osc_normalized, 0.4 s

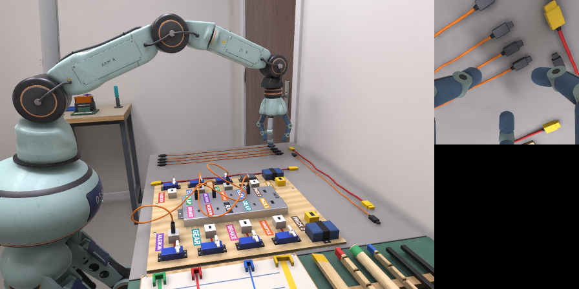R 650 92 61, 2 0 -100, 49 -87 1, 59, tips 0 -38 147, 33 19 147, -32 19 147. Base. Camera 302 -831 367, 15 94 -31, 98 -17 -4

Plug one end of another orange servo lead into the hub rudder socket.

[0.006, 0.007, -0.018, -0.004, 0.006, -0.012, 0.16, 0.000, 0.000, 0.000, 0.000, 0.000, 0.000, 0.000, 0.000, 0.000, 0.000, 0.000, 0.000]
